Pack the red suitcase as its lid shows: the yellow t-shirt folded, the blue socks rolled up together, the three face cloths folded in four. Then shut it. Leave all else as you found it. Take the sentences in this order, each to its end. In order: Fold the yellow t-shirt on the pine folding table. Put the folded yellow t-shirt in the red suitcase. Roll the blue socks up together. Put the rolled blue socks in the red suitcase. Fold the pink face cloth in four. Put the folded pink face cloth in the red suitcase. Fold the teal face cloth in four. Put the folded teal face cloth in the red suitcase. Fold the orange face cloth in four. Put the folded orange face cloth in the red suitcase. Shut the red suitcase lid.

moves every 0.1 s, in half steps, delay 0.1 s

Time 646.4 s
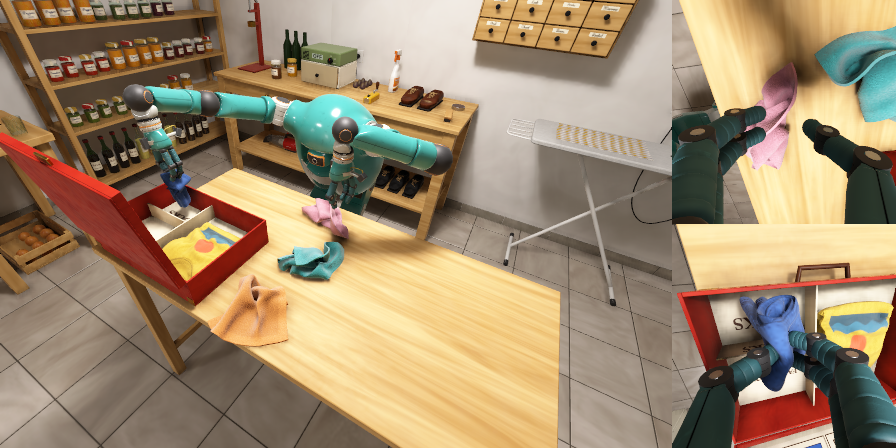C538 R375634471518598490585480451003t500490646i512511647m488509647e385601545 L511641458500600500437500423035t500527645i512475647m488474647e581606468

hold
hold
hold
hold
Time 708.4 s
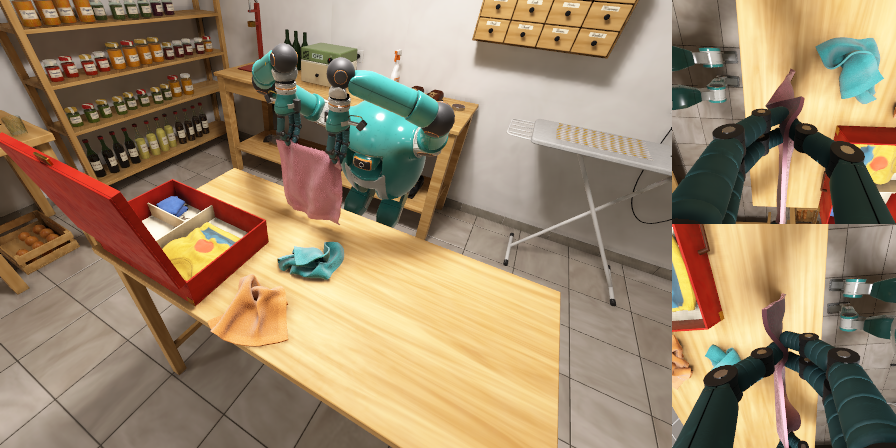C538 R466607487501600500549499587000t500493646i512504646m488504647e440580548 L505608465500600500451500413000t500507646i512497648m488496647e573578472

R479516464 L477514465
R485516475498500504500 L483516475497500501500
R493516486496500505500 L491516487495500502500
R497518496491500505500 L497518496491500505500
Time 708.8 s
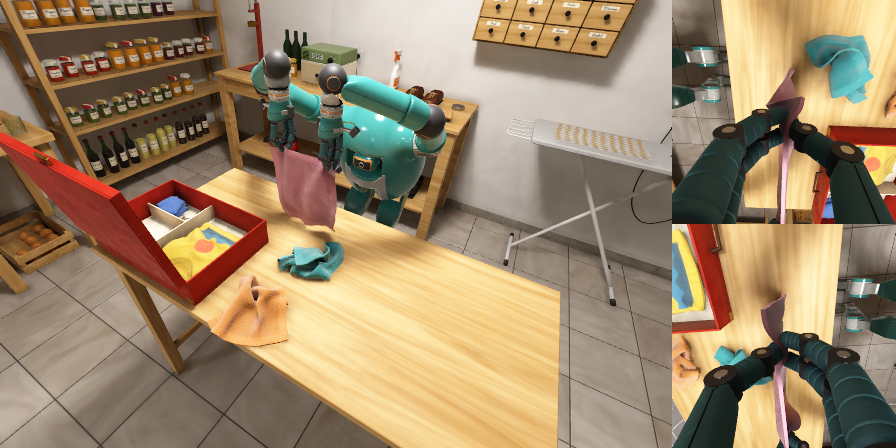C538 R463610481500600500549500587000t500493646i512504646m488504647e442582545 L501610459500600500451500413000t500507646i512497648m488496647e569580472

R501520503489500506500 L501520503489500506500
R505522509489500506500 L505522509489500506500
R508524512491502505500e477502525 L508524515490500507500
R510526520493502506500 L512526521493500506500
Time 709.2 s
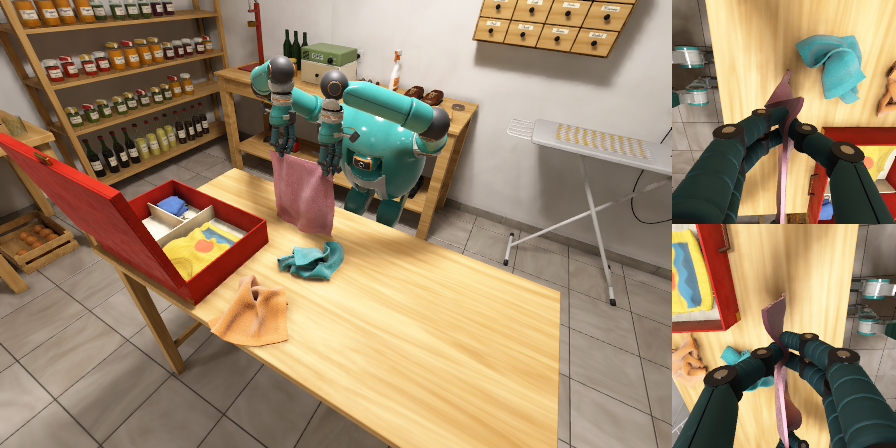C538 R463615481496600492549509587000t500493646i512504646m488504647e437583550 L501615460496600492451491413000t500507646i512497648m488496647e575581469

R516526527494500504500 L516526527494500504500
R518528533494500504500 L519528531494500504500
R518528533494500504500 L520528533496500505500
R517528530495500502500 L519528531496500503500
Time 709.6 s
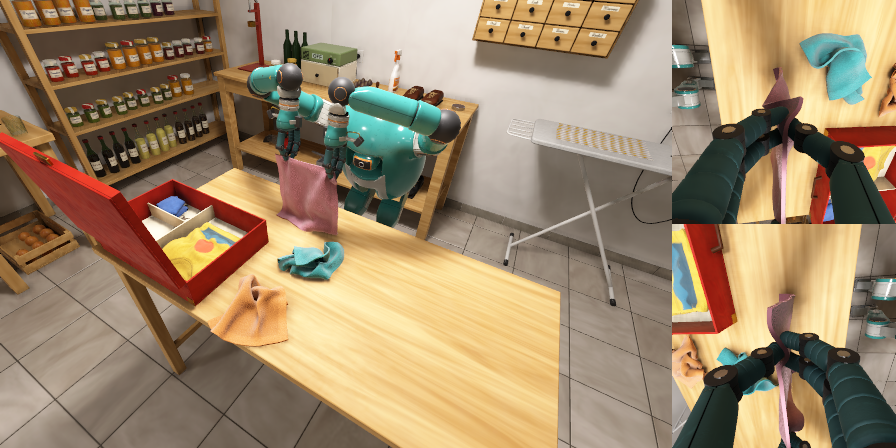C538 R466620486492599488549514586000t500493646i512504646m488504647e433584554 L504620465493599487451485414000t500507646i512497648m488496647e580581468

R516528527 L516526527
R514528526 L514526526
R514526526 L514528526
R514528526e491502514 L517528525
